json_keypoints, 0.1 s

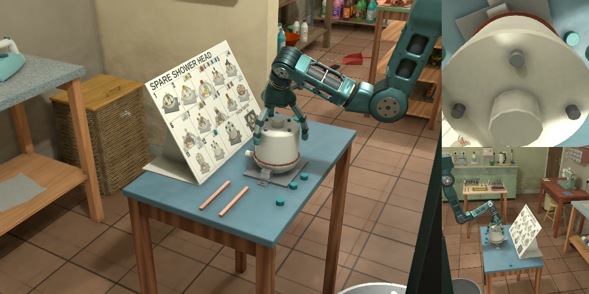R 373 -220 127, 0 0 -100, 0 100 0, 141, tips 0 -79 153, 68 39 153, -68 39 152. Base. Camera 725 985 766, -13 -87 -48, -99 17 -2
{"arm": {"points": [372.5, -220.1, 246.7, 372.2, -300.5, 126.7, 372.8, -139.8, 126.7], "thumb": [0.0, -78.5, 152.6], "index": [68.3, 39.5, 152.5], "middle": [-68.0, 39.3, 152.5]}, "base": [0.0, 0.0, 0.000]}

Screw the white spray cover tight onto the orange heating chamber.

{"arm": {"points": [372.0, -219.8, 246.8, 371.5, -295.8, 126.8, 372.6, -143.8, 126.8], "thumb": [0.0, -73.5, 152.6], "index": [64.3, 37.5, 152.5], "middle": [-64.0, 37.3, 152.5]}, "base": [0.3, 0.0, 0.000]}
